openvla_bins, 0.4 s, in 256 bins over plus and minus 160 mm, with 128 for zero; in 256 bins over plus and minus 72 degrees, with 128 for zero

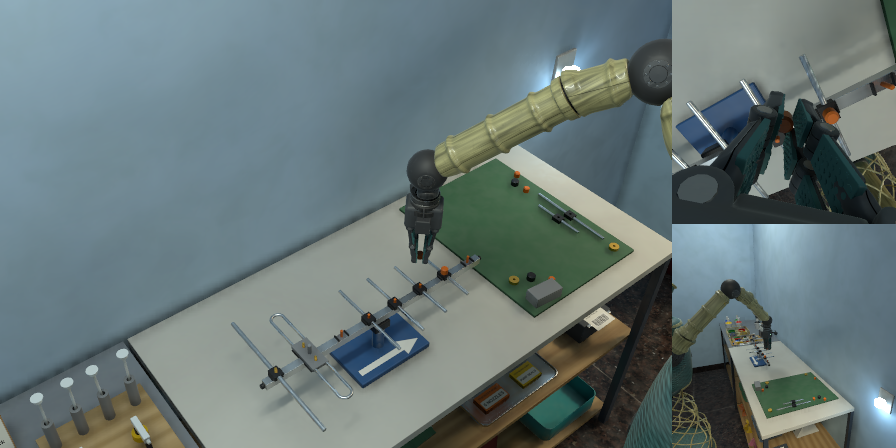R 192 60 1783, 1 74 67, 99 9 -11, 12. Base. Camera 2231, 0 -75 -67

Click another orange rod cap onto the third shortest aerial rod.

125 140 112 129 128 128 0 128 128 128
